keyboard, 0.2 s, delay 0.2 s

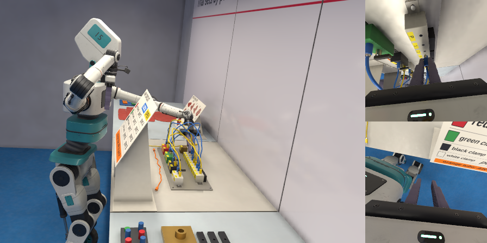R -349 394 1642, -5 100 -1, 23 0 -97, 32. L 129 659 1845, 15 64 -75, 98 0 20, 13. Base. Camera 752, 3 25 97, 99 -11 0

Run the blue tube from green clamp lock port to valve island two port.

L> a1 f6 w1 x12
